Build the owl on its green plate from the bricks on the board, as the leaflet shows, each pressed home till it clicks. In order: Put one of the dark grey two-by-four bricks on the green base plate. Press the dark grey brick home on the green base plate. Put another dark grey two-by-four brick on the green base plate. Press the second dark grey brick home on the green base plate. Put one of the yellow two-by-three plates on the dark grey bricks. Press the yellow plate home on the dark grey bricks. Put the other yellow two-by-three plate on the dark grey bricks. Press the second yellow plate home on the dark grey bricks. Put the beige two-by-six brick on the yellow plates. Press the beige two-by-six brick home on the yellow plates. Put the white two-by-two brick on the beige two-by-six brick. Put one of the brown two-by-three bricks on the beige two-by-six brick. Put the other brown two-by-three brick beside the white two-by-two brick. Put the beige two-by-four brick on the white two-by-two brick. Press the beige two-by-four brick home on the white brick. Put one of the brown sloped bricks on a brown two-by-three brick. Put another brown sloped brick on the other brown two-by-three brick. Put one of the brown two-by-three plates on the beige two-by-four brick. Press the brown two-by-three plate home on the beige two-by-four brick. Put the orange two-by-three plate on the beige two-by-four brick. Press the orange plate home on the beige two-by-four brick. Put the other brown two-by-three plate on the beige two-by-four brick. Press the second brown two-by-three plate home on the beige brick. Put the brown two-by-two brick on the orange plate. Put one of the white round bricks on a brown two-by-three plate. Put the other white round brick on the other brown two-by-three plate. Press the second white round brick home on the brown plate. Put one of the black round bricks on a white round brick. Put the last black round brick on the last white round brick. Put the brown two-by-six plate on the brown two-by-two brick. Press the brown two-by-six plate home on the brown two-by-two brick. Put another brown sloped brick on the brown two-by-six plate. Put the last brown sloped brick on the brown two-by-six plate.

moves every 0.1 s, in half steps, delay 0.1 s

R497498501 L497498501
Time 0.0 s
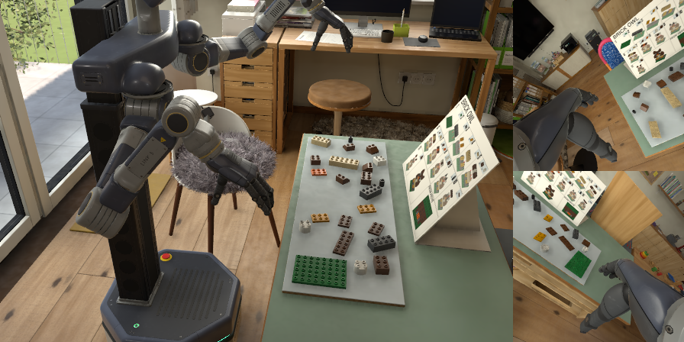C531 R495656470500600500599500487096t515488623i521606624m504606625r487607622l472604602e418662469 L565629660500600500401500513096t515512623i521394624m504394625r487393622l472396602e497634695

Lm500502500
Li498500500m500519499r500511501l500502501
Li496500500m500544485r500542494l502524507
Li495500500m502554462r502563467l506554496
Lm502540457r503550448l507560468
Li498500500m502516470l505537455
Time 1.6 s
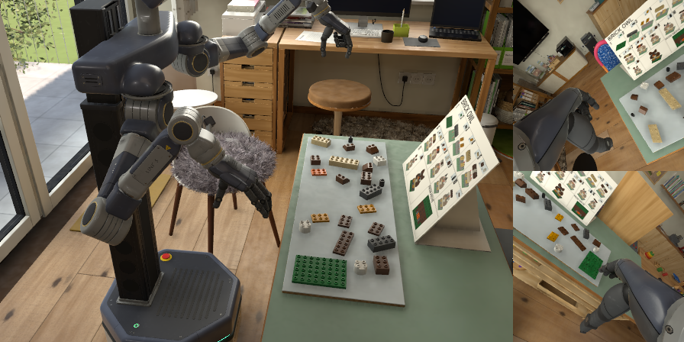C531 R494669485500600500599500487096t515488623i521606624m504606625r487607622l472604602e416674476 L570635656499600500402499519039t515491624i515417625m506456575r490460566l479461560e498635694

R497540551e492534539 L547604465501526498500t500499500i500503500m500500499r500499500l501500500
R496522528e496520523 L546604464501528498500t500502500i500501500r500499500
R497508510e501508507 L546606464499528497500t501488498i501514498m500500499r500500499l500500499
Re501500498 L547606465499528497500t500498500i499500500m500500501r500501500l499500500
L546608466501526498500t500490499i500507499m500500499r500500499l500500499
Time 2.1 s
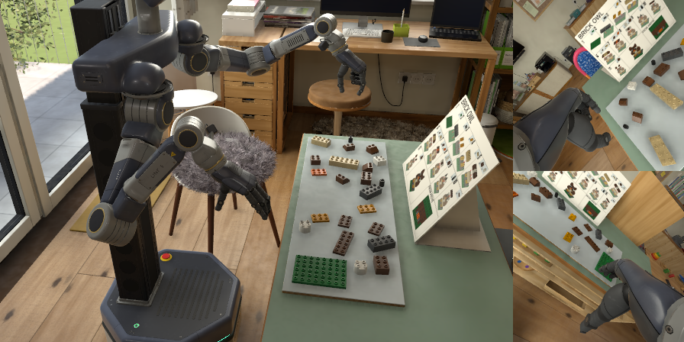C531 R494679497500600500599500488096t515488623i521606624m504606625r487607622l472604602e415683485 L585664646500600500410500543024t515481624i516429625m506456573r490459566l479461559e501651687

L544606467500524500500t499505501i499492501m500500501r500500501l500500501
L541602468498522499500m500500501
L534586476499516497500
L523564483501510498500
L512536491501506498500
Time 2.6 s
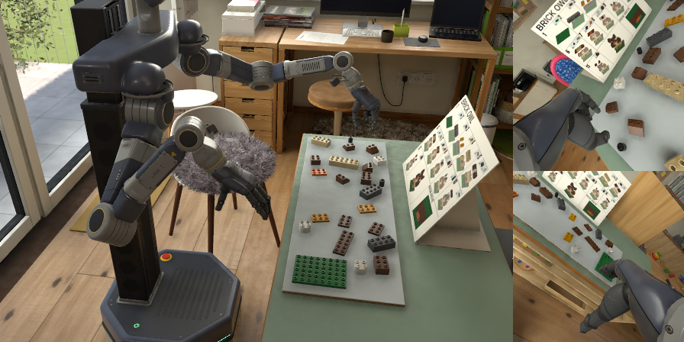C531 R494679497500600500599500488096t515488623i521606624m504606625r487607622l472604602e415683485 L597693637499600500421500561025t515481624i515425625m506456574r490460566l478461560e506660675

L502514497
hold
hold
hold
hold
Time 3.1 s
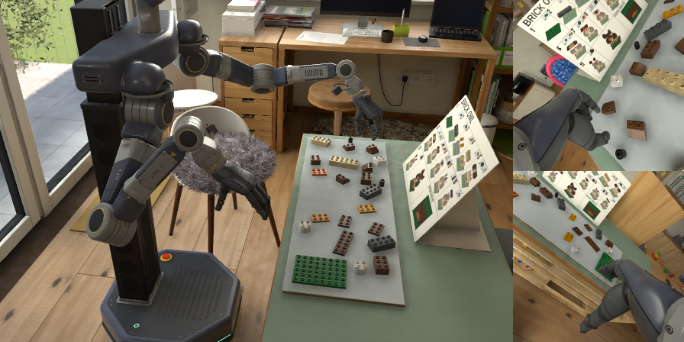C531 R494679497500600500599500488096t515488623i521606624m504606625r487607622l472604602e415683485 L598698636500600500423500563026t515481624i515425625m506456574r490460566l478461560e507661673

hold
L499496502
hold
L498496499
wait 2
B500499499
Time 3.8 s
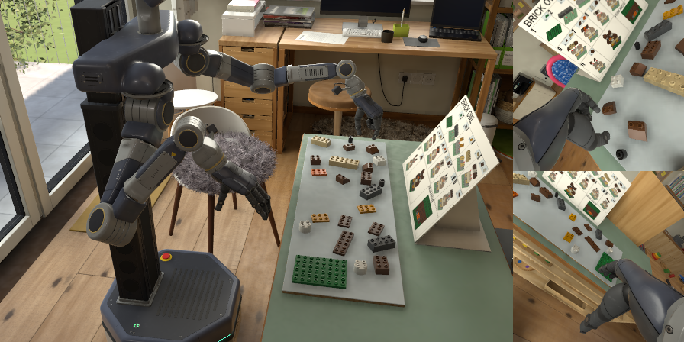C531 R494679497500600500599500488096t515488623i521606624m504606625r487607622l472604602e415683485 L599698636500600500423500563026t515481624i515425625m506456574r490460566l478461560e507661673

B500496492
L497498501 B501491479
B501485466
B501479454
B501474443
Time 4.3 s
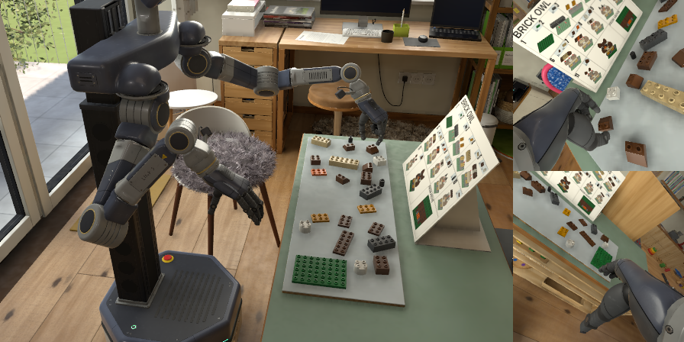C531 R488679490500600499598500482096t515488623i521606624m504606625r487607622l472604602e409683481 L601698622500600500427500568026t515481624i515425625m506456574r490460566l478461560e511661664

B501471435
B501469431
B501468429
B500468428
B500469431
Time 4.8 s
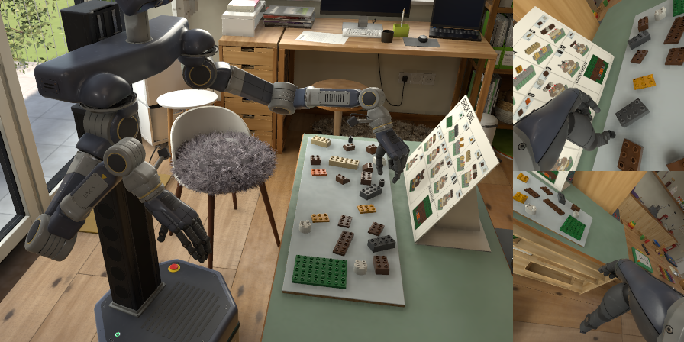C531 R458679459500600500591500458096t515488623i521606624m504606625r487607622l472604602e380683472 L601698560500600500446500584026t515481624i515425625m506456574r490460566l478461560e524661623

B501471437
B501475445
B501480455
B501486467
B501492480
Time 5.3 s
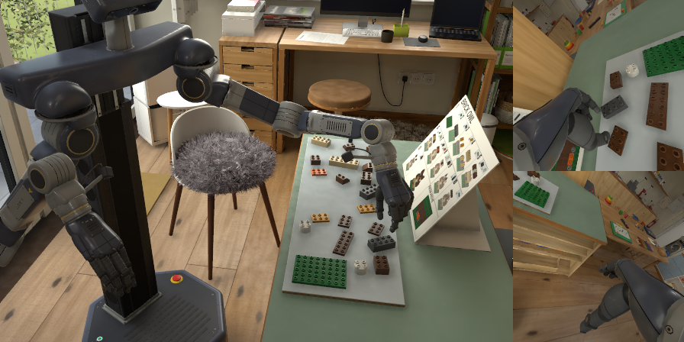C531 R425679439500600500579500439096t515488623i521606624m504606625r487607622l472604602e352683470 L586697505500600501466499594026t515481624i515425625m506456574r490460566l478461560e527661584

hold
hold
hold
hold
hold
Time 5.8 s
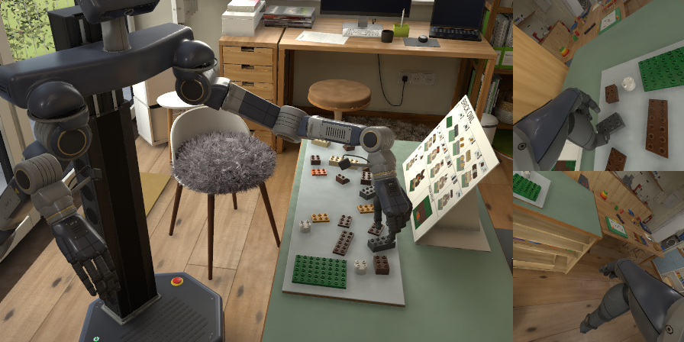C531 R420679438500600500577500436096t515488623i521606624m504606625r487607622l472604602e348683470 L584698497500600500469500595026t515481624i515425625m506456574r490460566l478461560e527661578

hold
L499500502
hold
hold
hold
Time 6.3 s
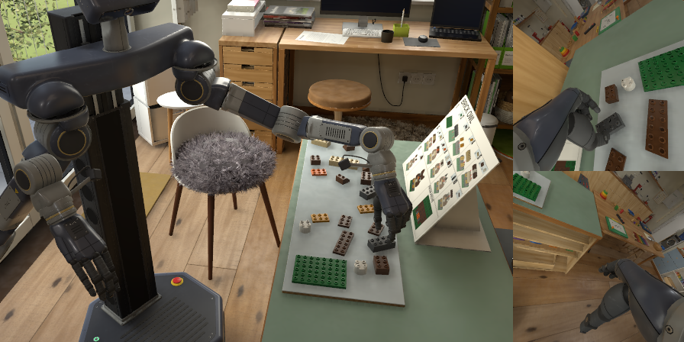C531 R420679438500600500577500436096t515488623i521606624m504606625r487607622l472604602e348683470 L584698497500600500470500595026t515481624i515425625m506456574r490460566l478461560e527661578

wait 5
L497516505
L497532510500498500500
L498534508
L498526503
L497514501
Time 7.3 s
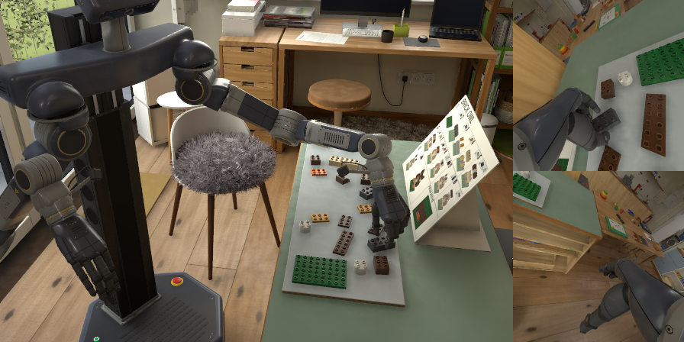C531 R420679438500600500577500436096t515488623i521606624m504606625r487607622l472604602e348683470 L584704499500600500469500595026t515481624i515425625m506456574r490460566l478461560e526664579

hold
hold
L499498502
Lt500495500i500504500
Lt500494500i500505500
hold
